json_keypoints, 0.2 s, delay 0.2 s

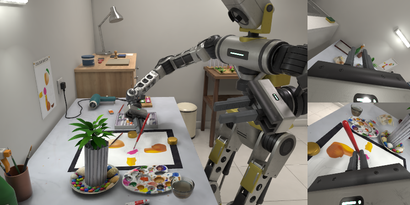R 467 -173 81, 13 84 -53, 87 16 46, 8. L 497 396 386, 96 -28 -10, -20 -86 47, 22. Base. Camera 812 762 572, -38 -86 -34, -91 40 0
{"right": {"points": [451.5, -274.0, 144.8, 454.8, -175.6, 74.8, 479.3, -171.2, 87.8]}, "left": {"points": [382.2, 429.2, 397.7, 492.7, 378.0, 396.1, 501.1, 413.9, 376.3]}, "base": [0.0, 0.0, 0.000]}

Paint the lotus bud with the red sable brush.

{"right": {"points": [486.6, -268.6, 145.0, 493.4, -169.7, 76.7, 511.0, -166.4, 86.1]}, "left": {"points": [382.2, 429.2, 397.7, 492.7, 378.0, 396.1, 501.2, 413.9, 376.3]}}
